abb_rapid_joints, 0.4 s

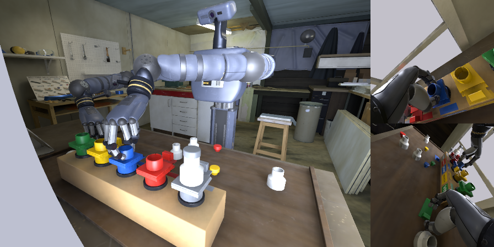R joints 73 46 -76 64 113 -69 -67, 610 -270 60, 0 0 -100, 23 97 0, 36, tips 15 21 125, 24 72 126, 7 72 126, -10 40 66, -21 39 60. L joints 88 4 -90 52 52 -72 61, 730 32 139, 3 9 -100, -99 -14 -4, 27, tips 16 -25 123, 24 -67 125, 6 -67 125, -10 -43 56, -22 -42 51. Torso joints 665. Base. Camera 972 344 321, -82 -49 -29, -51 86 0
T_ROB_R: MoveAbsJ [72.8,46.0,-76.4,64.4,112.7,-68.7,-67.1], vmax, fine, tool0;
T_ROB_R: g_MoveTo 35.8;
T_ROB_R: Set_thumb [15.3,21.3,124.7];
T_ROB_R: Set_index [24.2,71.8,125.8];
T_ROB_R: Set_middle [7.1,72.3,126.1];
T_ROB_R: Set_ring [-9.9,40.0,65.8];
T_ROB_R: Set_little [-21.3,39.2,59.6];
T_ROB_L: MoveAbsJ [87.9,4.3,-89.7,52.0,51.9,-72.0,60.7], vmax, fine, tool0;
T_ROB_L: g_MoveTo 26.9;
T_ROB_L: Set_thumb [15.8,-25.1,123.4];
T_ROB_L: Set_index [24.2,-66.9,124.9];
T_ROB_L: Set_middle [6.3,-67.0,124.8];
T_ROB_L: Set_ring [-10.0,-43.2,55.9];
T_ROB_L: Set_little [-21.7,-41.6,51.1];
Set_torso [664.8];
Set_base [0.0,0.0,0.0];

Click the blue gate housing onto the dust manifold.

T_ROB_R: MoveAbsJ [73.0,45.2,-76.4,63.0,112.8,-69.3,-67.5], vmax, fine, tool0;
T_ROB_R: g_MoveTo 35.6;
T_ROB_R: Set_thumb [15.1,21.4,124.7];
T_ROB_R: Set_index [24.2,71.7,125.8];
T_ROB_R: Set_middle [7.1,72.4,126.0];
T_ROB_R: Set_ring [-9.9,40.4,65.5];
T_ROB_R: Set_little [-21.1,39.2,59.7];
T_ROB_L: MoveAbsJ [87.0,3.7,-90.6,50.8,52.0,-71.2,60.6], vmax, fine, tool0;
T_ROB_L: g_MoveTo 11.9;
T_ROB_L: Set_thumb [18.4,-58.7,110.8];
T_ROB_L: Set_index [21.6,-49.7,119.1];
T_ROB_L: Set_middle [5.8,-49.8,118.1];
T_ROB_L: Set_ring [-10.3,-42.6,56.1];
T_ROB_L: Set_little [-21.3,-41.6,51.1];
Set_torso [662.8];
